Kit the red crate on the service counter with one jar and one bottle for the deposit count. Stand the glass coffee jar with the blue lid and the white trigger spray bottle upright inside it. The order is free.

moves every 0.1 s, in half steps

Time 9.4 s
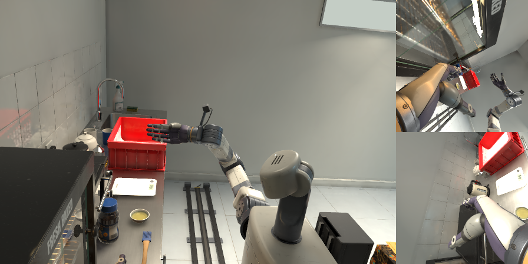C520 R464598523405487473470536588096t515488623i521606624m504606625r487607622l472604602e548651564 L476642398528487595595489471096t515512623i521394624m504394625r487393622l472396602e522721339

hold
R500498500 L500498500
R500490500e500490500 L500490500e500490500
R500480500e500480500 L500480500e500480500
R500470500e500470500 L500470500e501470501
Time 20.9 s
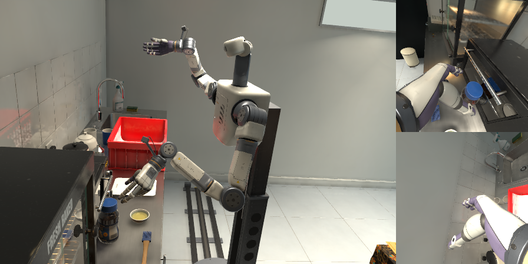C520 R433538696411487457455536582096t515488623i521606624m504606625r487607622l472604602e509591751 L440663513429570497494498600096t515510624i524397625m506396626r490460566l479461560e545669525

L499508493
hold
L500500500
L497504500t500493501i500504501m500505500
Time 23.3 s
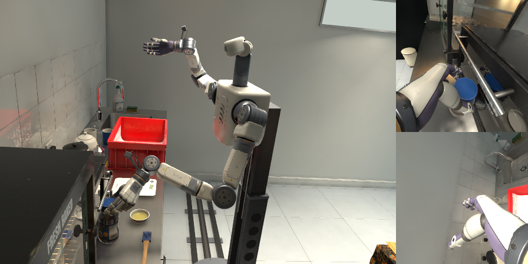C520 R433538696411487457455536582096t515488623i521606624m504606625r487607622l472604602e509591751 L427678509430571494492500600080t515504625i524396625m506420626r490460566l478461560e538668528

Lt500501500m500506500
Lt500494501i499504501m500503499
Lt501482502i499510503m500507498r500500497l501500498
Lt501470500i499516503m499512496l501500497
Lt501469499i499516503m499515496r500500497
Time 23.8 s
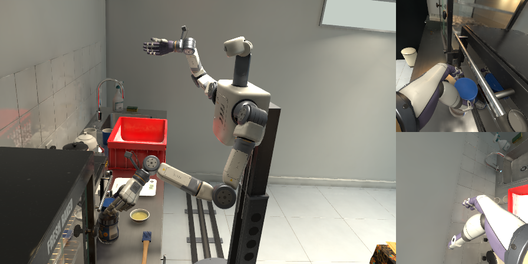C520 R433538696411487457455536582096t515488623i521606624m504606625r487607622l472604602e509591751 L427678509430571494492500600067t516496626i523406628m506422625r490460564l479461558e538668528

Lt501472498m499517495r500500497l501500497
L503498500t500475498i500506500m500520494r500500497
L517488500r500500497l500500498
L535478501m500522494r500500497l500500498
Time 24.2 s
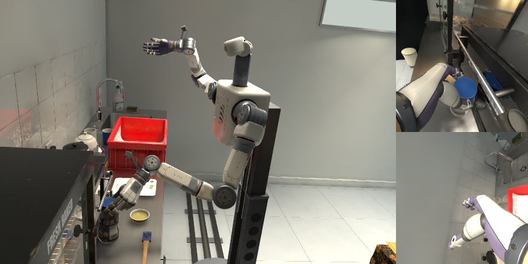C520 R433538696411487457455536582096t515488623i521606624m504606625r487607622l472604602e509591751 L428677510430571494492500600059t516493626i523417629m506420625r490460561l479461555e539669528

L555470504t499475498l500500498
L572468506m500521494r500499497l500499498
L582466505e562504480
L581464498e562498474
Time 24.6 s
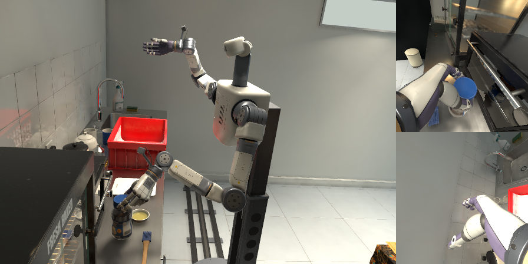C520 R433538696411487457455536582096t515488623i521606624m504606625r487607622l472604602e509591751 L442672510430571494492500600059t515493626i523417628m506420626r491459557l479460552e549670525

L565452480500502500500t501476498r499499499l500499499e548490468
L546436461e528482463
L528422443500502500500e507474453
L511418435501504501500r500498499l500499499e490470451
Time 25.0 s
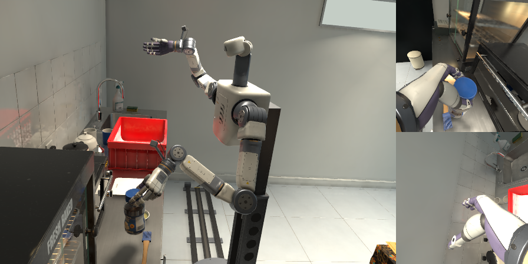C520 R433538696411487457455536582096t515488623i521606624m504606625r487607622l472604602e509591751 L452660503430571495493500600059t514493626i523417628m505420626r490459557l478459552e556667518

L502416432e481466451
L502414432500504500500e478464451
L504414431e478460451
L504416431499502501500e478460454
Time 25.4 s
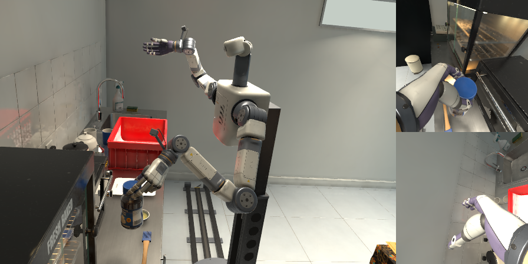C520 R433538696411487457455536582096t515488623i521606624m504606625r487607622l472604602e509591751 L452643489429571498496499600059t514493626i523417628m505420626r490457556l478458551e552659507

L504420436499502501500e481460459
L504428442499504501500e483462463
L502442455e486468472
L503458469
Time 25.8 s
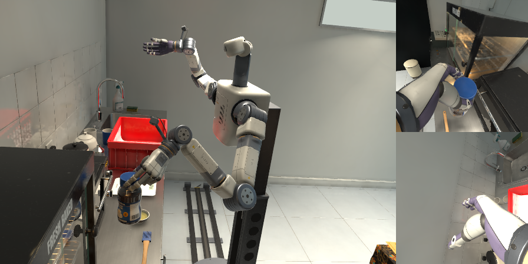C520 R433538696411487457455536582096t515488623i521606624m504606625r487607622l472604602e509591751 L453629476429570499498500600059t514493626i523417628m506420626r490457556l478458551e548652500

L503476486500500500500
L503488494
L501496501
hold
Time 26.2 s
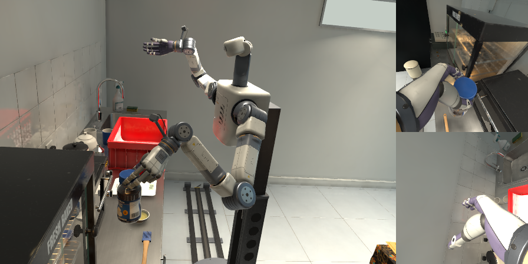C520 R433538696411487457455536582096t515488623i521606624m504606625r487607622l472604602e509591751 L453626474429571499498500600059t515493626i523417628m505420626r490457556l478458551e547650499

hold
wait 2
L503496503
hold
hold
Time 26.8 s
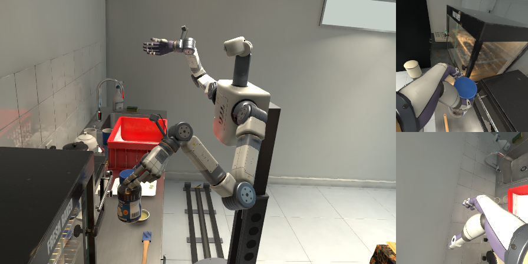C520 R433538696411487457455536582096t515488623i521606624m504606625r487607622l472604602e509591751 L453626475429570499498500600059t515493626i523417628m505420626r490457556l478458551e547650499

hold
R503500503 L504498501 B499499500
B499495500
L503496503 B498490500
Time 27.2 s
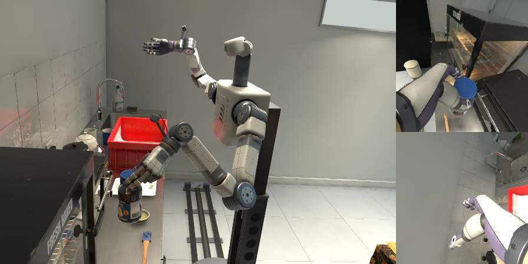C520 R434538697411487457455536582096t515488623i521606624m504606625r487607622l472604602e509591752 L453626475429570499498500600059t514493626i523417628m505420626r490457556l478458551e547650500

B497483500
B496477500
B495471500
B494466500
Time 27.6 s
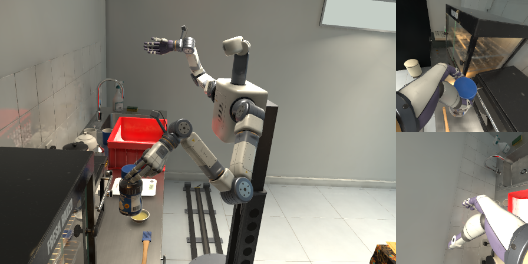C520 R432538708411487457455536582096t515488623i521606624m504606625r487607622l472604602e509591761 L452626486429570499498500600059t515493626i523417628m505420626r490457556l478458551e547650509

R501500504 Lt500476498 B493460500
B492456500
B491451500
B491447500
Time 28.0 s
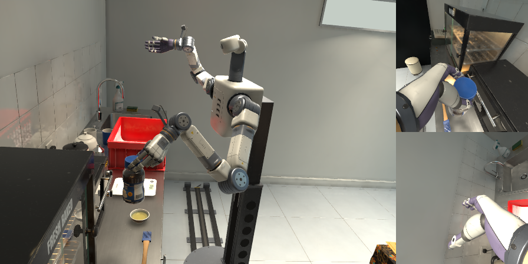C520 R431538727411487457455536582096t515488623i521606624m504606625r487607622l472604602e507591780 L451626506429570499498500600059t514493626i523417628m505420626r490457556l478458551e545650528

B490443500
B489439499
B489436499
B488433500
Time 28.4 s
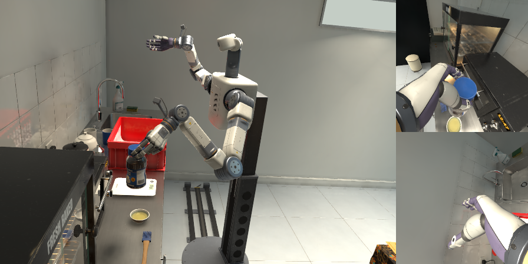C520 R429538754411487457455536582096t515488623i521606624m504606625r487607622l472604602e505591806 L448626533429570499498500600059t514493626i523417628m505420626r490457556l478458551e543650554

B487430500
B488428500
B488428500
B487428500
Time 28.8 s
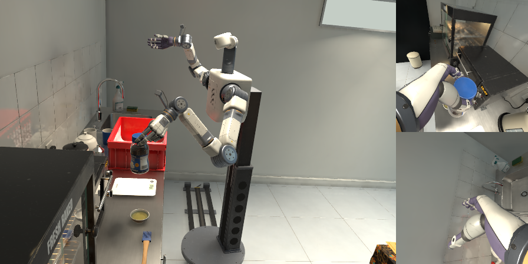C520 R426538786411487457455536582096t515488623i521606624m504606625r487607622l472604602e503591837 L446626565429571499498500600059t514493626i523417628m505420626r490457556l478458551e541650584

B487426500
B487425500
B487426500
B487428499
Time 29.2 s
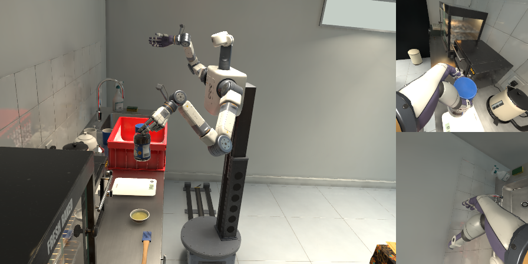C520 R424538818411487457455536582096t515488623i521606624m504606625r487607622l472604602e501591869 L444626597429570499498500600059t514493626i523417628m505420626r490457556l478458551e538650616

B488430499
B488432500
B488435500
B489437500
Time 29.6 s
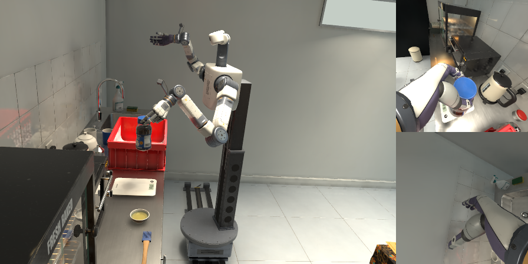C520 R422538847411487457455536582096t515488623i521606624m504606625r487607622l472604602e499591899 L441626626429570499498500600059t514493626i523417628m505420626r490457556l478458551e536650646

B490440500
B491445500
B491448500
B492453500
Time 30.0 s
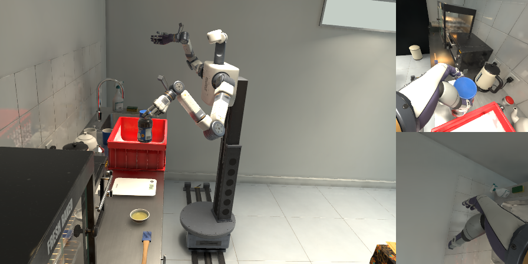C520 R420538871411487457455536582096t515488623i521606624m504606625r487607622l472604602e497591923 L439626650429571499498500600059t514493626i523417628m505420626r490457556l478458551e534650671

B493458500
B493464500
B494469500
B496474500
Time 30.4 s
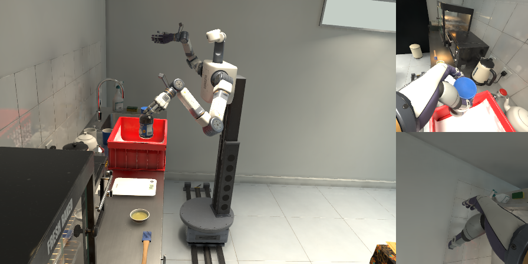C520 R419538887411487457455536582096t515488623i521606624m504606625r487607622l472604602e495591940 L438626665429570499498500600059t514493626i523417628m505420626r490457556l478458551e533650687

B497480500
B497486500
B498492500
hold
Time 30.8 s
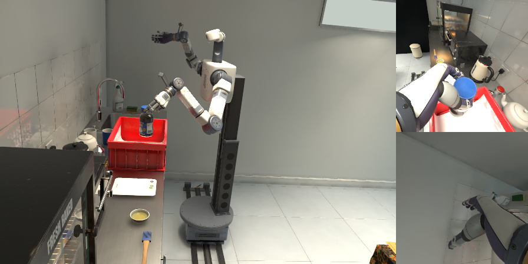C520 R419538892411487457455536582096t515488623i521606624m504606625r487607622l472604602e495591947 L438626671429571499498500600059t514493626i523417628m505420626r490457556l478458551e532650694

hold
hold
hold
hold
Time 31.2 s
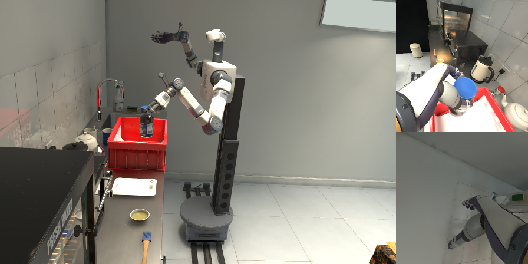C520 R419538891411487457455536582096t515488623i521606624m504606625r487607622l472604602e495591946 L438626669429571499498500600059t514493626i523417628m505420626r490457556l478458551e532650694

hold
hold
hold
hold
